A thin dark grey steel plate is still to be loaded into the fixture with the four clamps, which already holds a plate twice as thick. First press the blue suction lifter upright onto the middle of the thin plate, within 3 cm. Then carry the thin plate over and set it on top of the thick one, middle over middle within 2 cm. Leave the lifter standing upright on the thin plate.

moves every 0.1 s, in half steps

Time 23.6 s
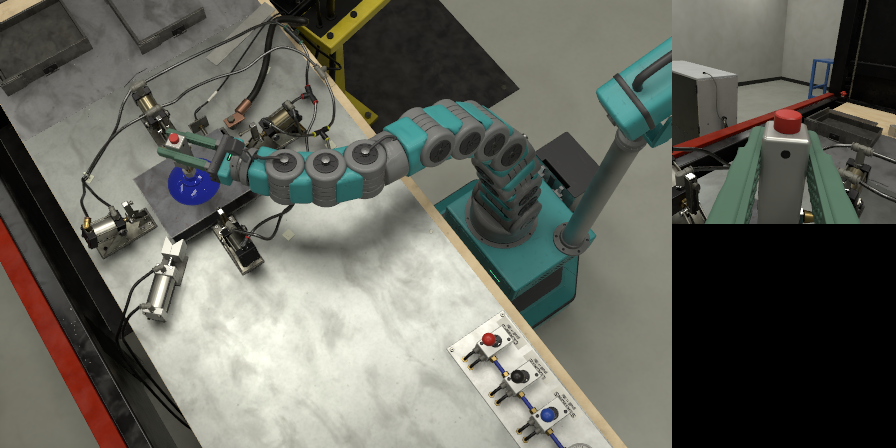C567 R406829434406503533533500594030e527834436

hold
R503498499
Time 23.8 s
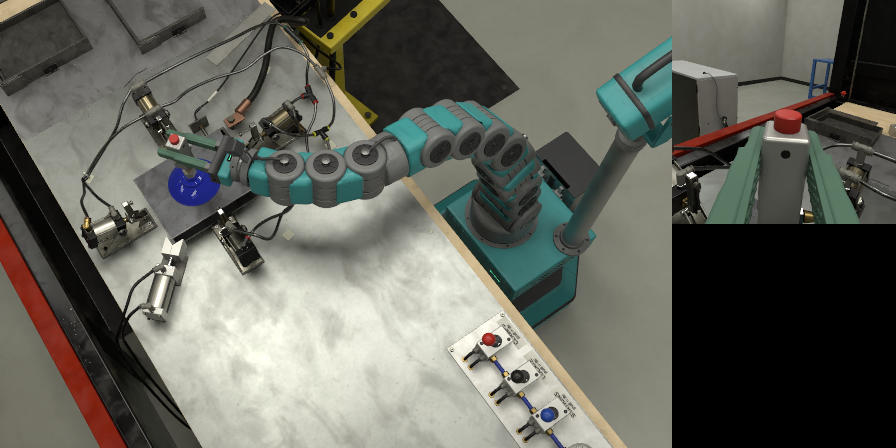C567 R406829433406503533533500594030e527834436

R504502500
R504504500
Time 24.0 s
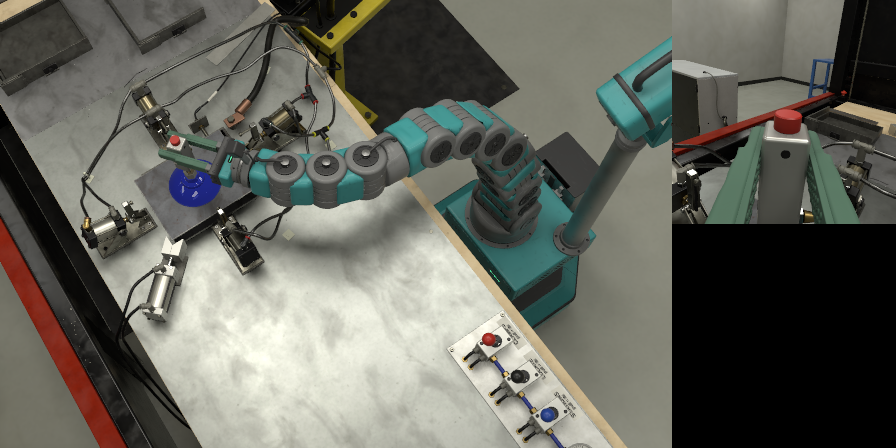C567 R406830433406503533533500594030e527834436

R504504500
R503504502
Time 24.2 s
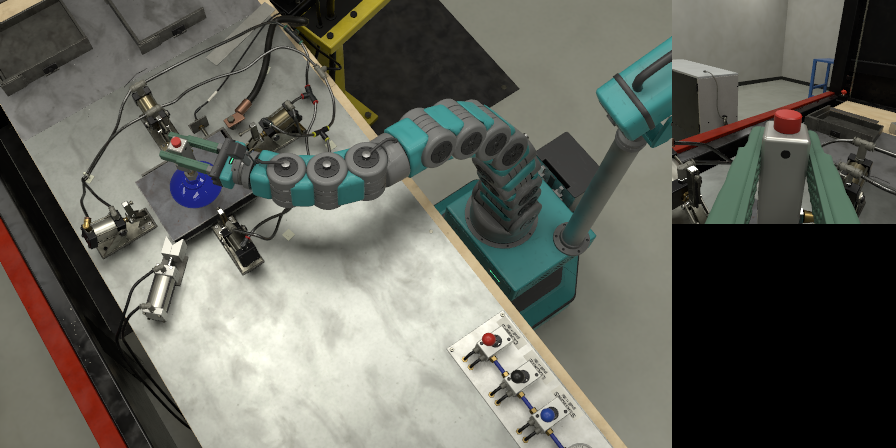C567 R406831433406503533533500594030e528834436

R503504502
R502504501
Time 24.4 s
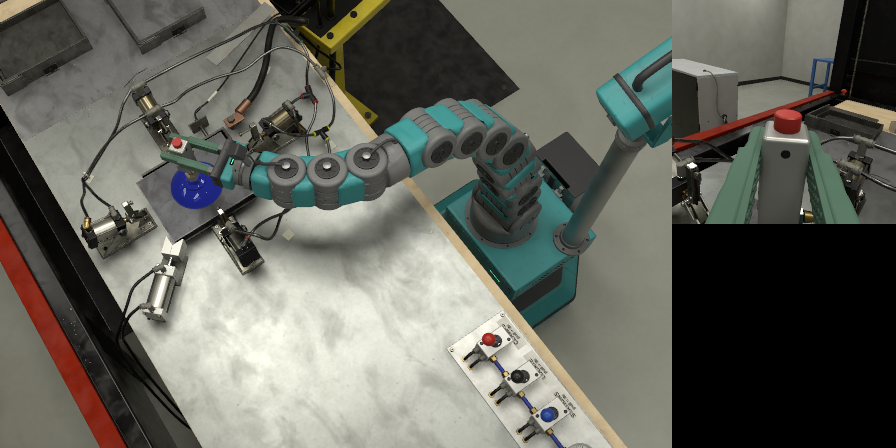C567 R407833433406503533533500594030e528834436

R502504501
R502504501
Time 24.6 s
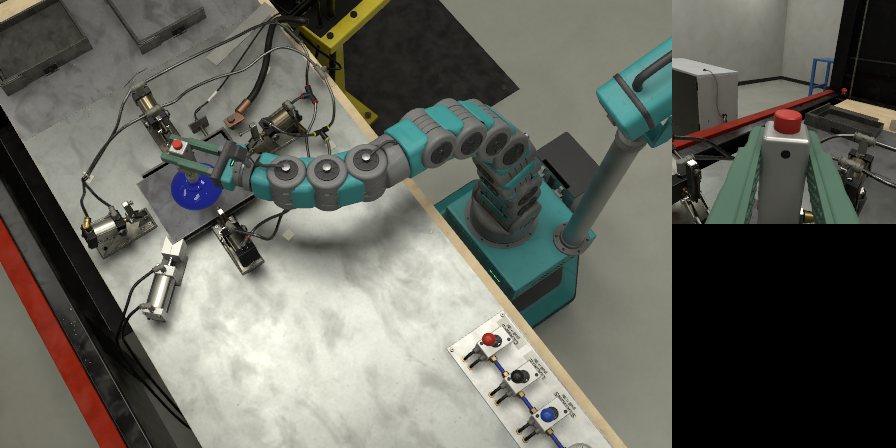C567 R406834433406503533533500594030e528834436

R502504501
R502504501
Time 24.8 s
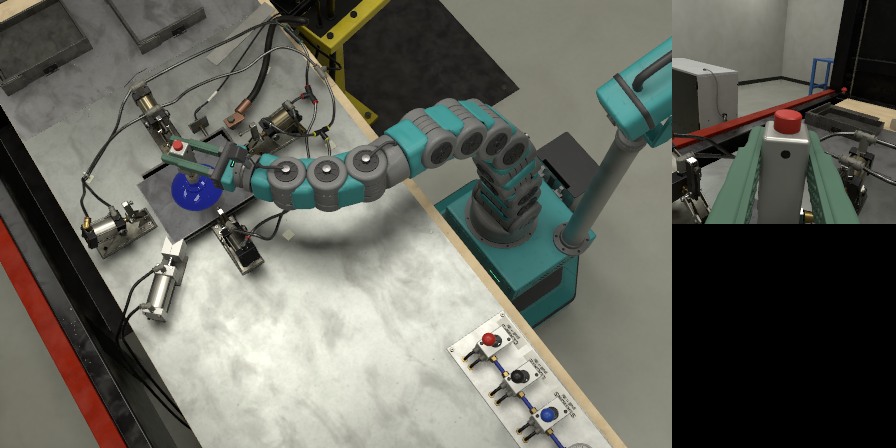C567 R406835433406503533533500594030e528834436

R503506502
R503506502
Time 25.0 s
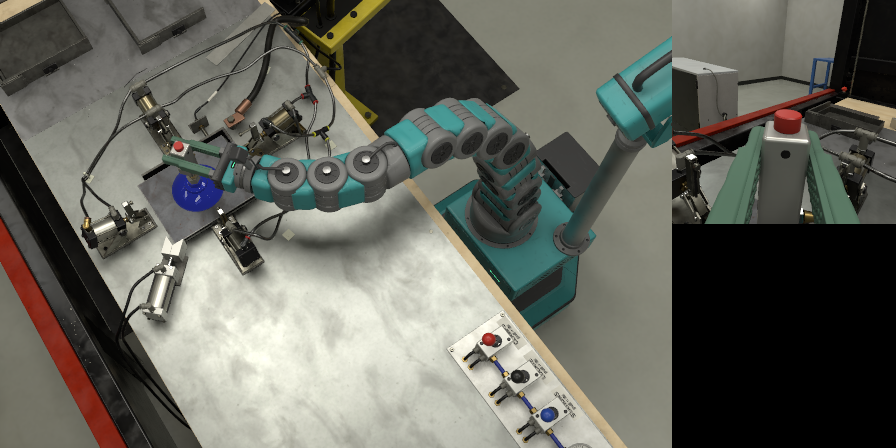C567 R407836433406503533533500594030e528835436

R502506501
R500504500
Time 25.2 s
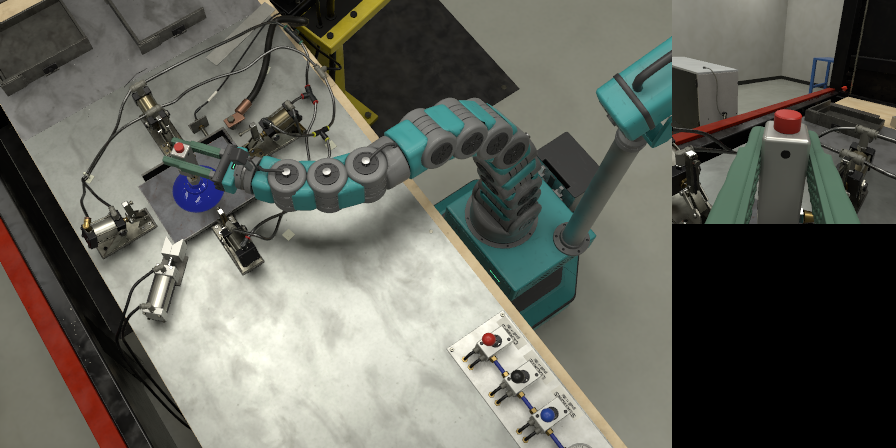C567 R407837433406503533533500594030e528835436

R502504501
R503504502
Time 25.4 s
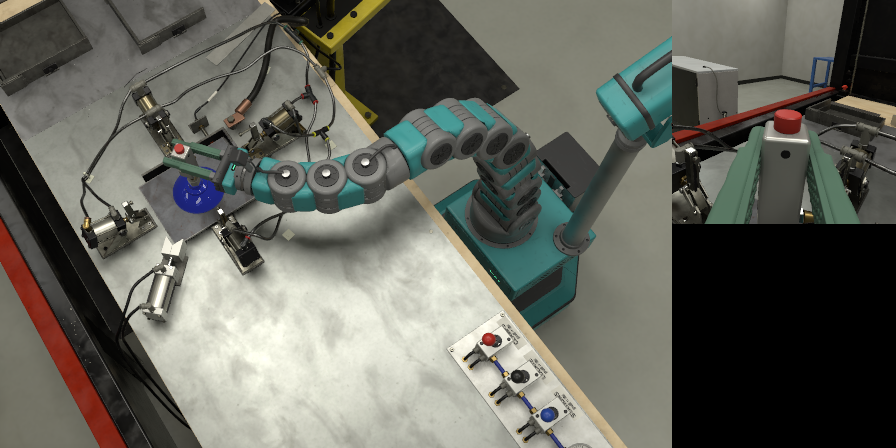C567 R407838433406503533533500594030e528835436

R502502501
R502502501
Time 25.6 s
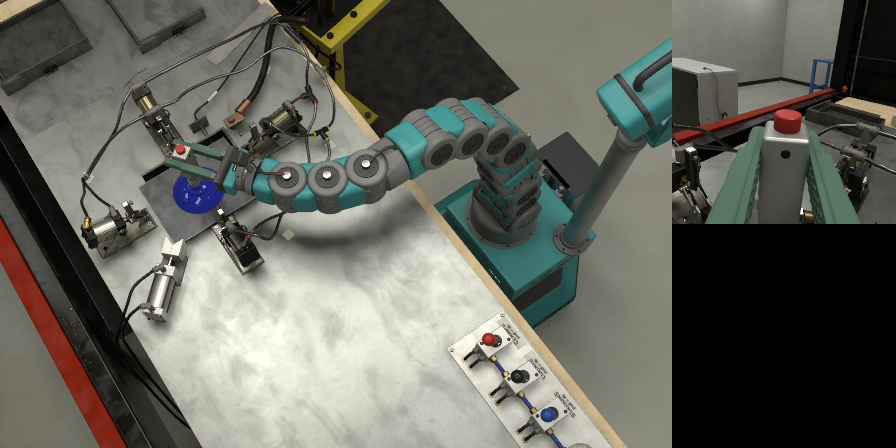C567 R407838433406502533533500594030e528835436

R502504501
R502496501500500500500
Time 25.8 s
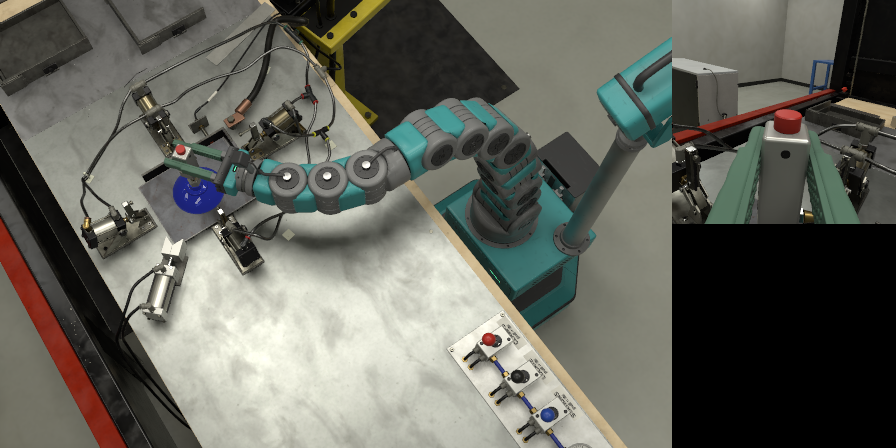C567 R407838433406502533533500594030e528835436

R501496503499500497500
hold
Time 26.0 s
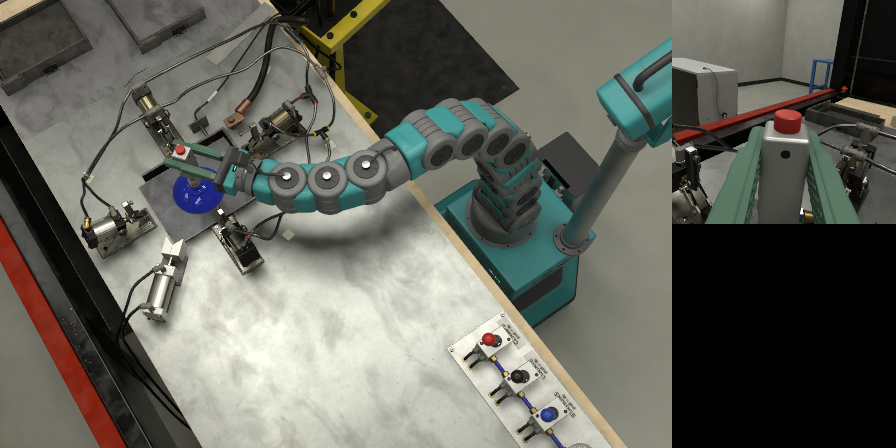C567 R407838433406502533533500594030e528835436

hold
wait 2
R501498503
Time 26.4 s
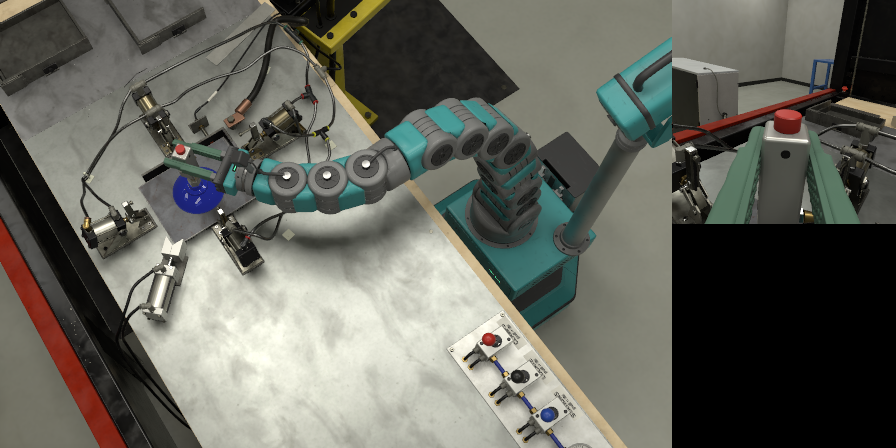C567 R407838433406502533533500594030e528835436

R501500503
hold
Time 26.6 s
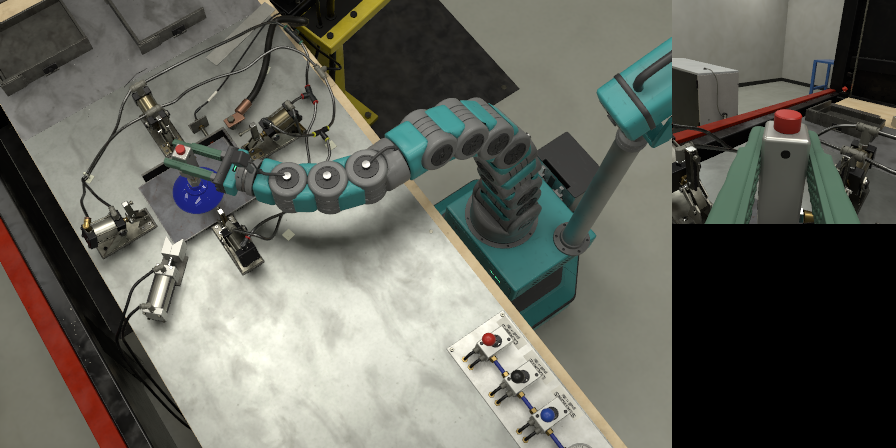C567 R407838433406502533533500594030e528835436

hold
R502496501500500500500
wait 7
R502498501500500500540
R502498501500500500540
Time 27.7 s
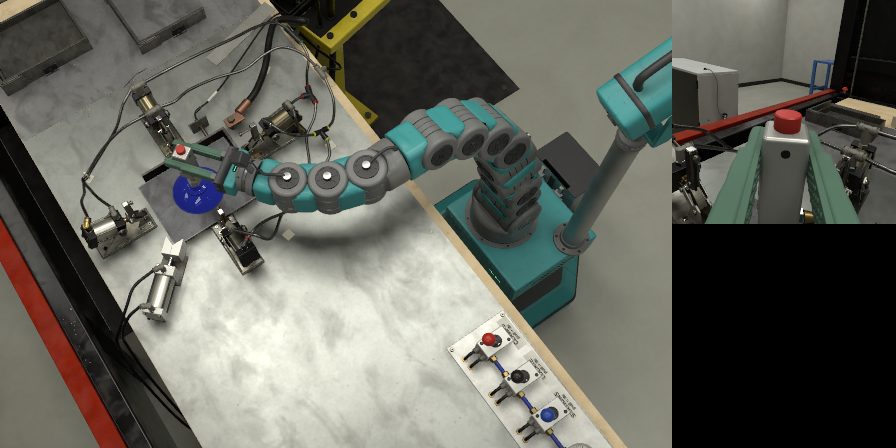C567 R407838433406502533533500594030e528835436

R502498501500500500540
R502498501500500500540
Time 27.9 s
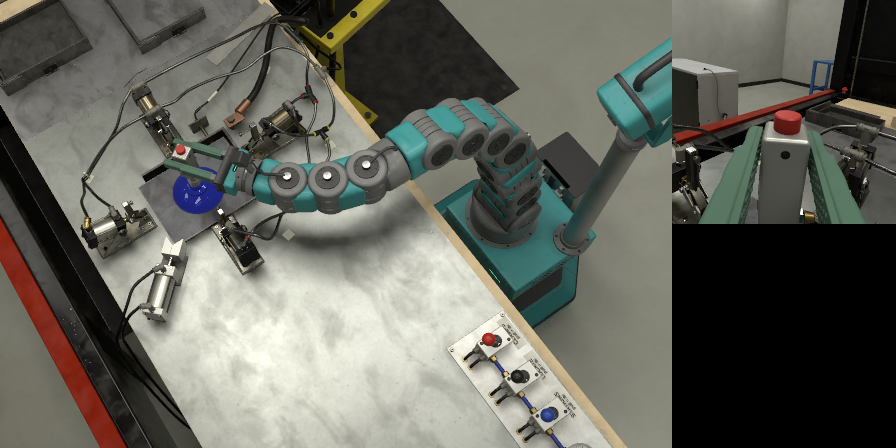C567 R407838433406501533533500594039e528835436

R502500501500500500540
R501500503500500500537
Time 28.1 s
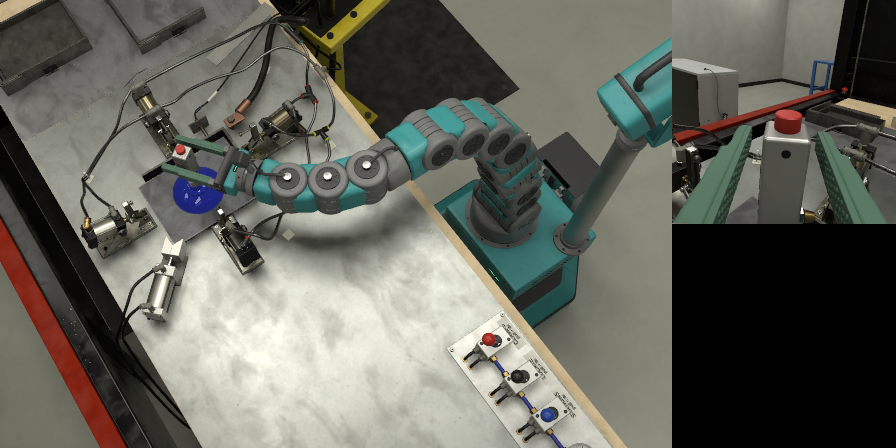C567 R407838433406501533533500594057e528835436

hold
hold
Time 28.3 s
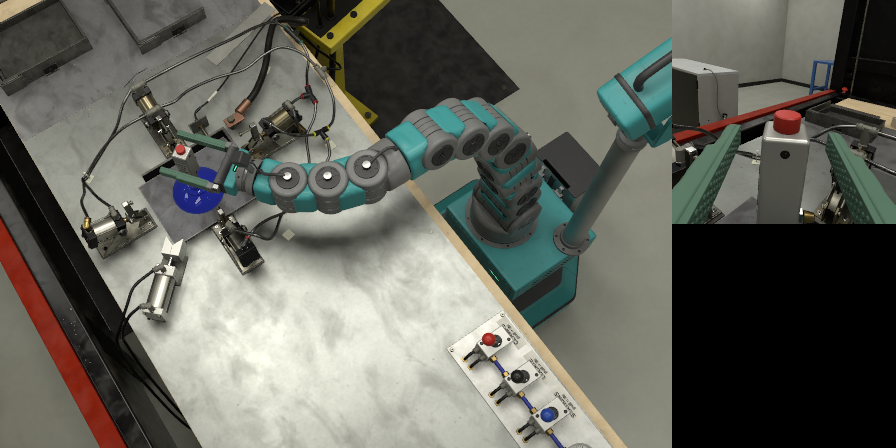C567 R407838433406501533533500594075e528835436

hold
hold
R502500501
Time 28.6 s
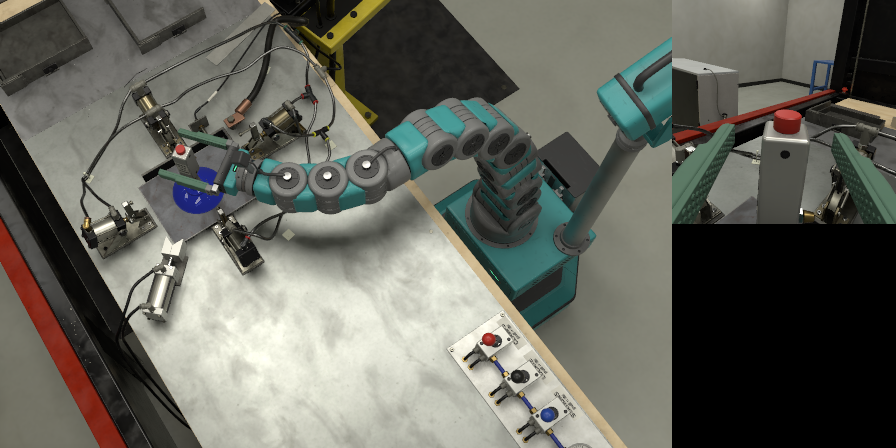C567 R407838433406501533533500594080e528835436

R510500499498500499500
R522498495499500497500
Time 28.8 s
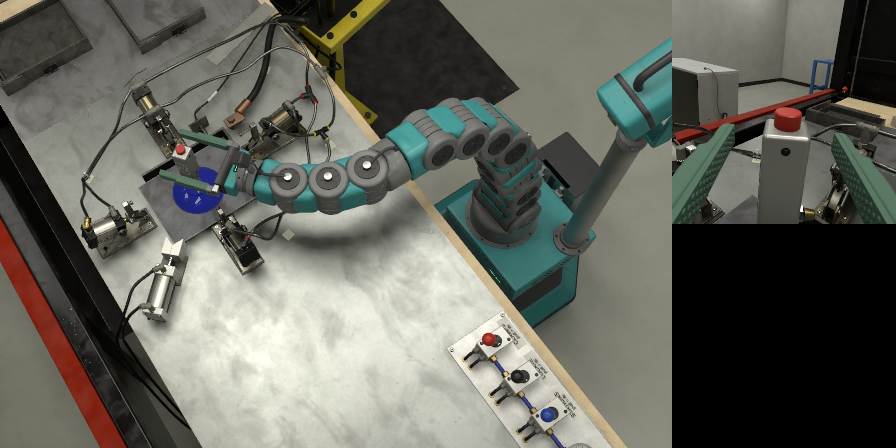C567 R408839433406502533533500594080e529835436

R542492487
R559486479
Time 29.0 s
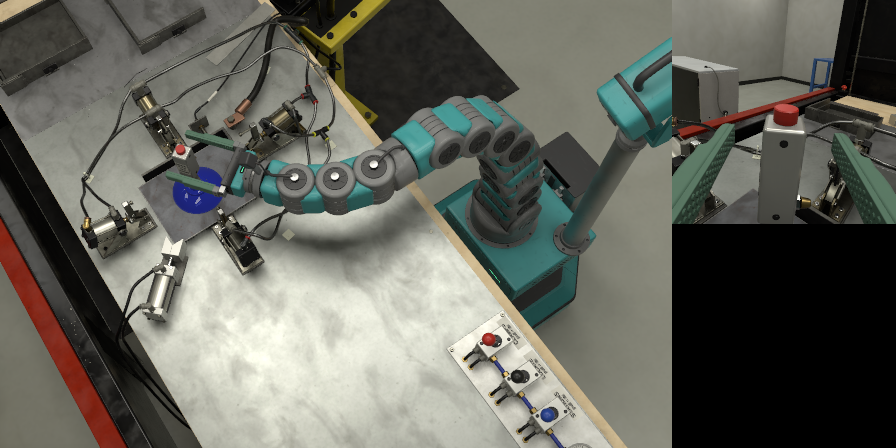C567 R410838432406502533533500594080e533834436

R574476474
R582466472
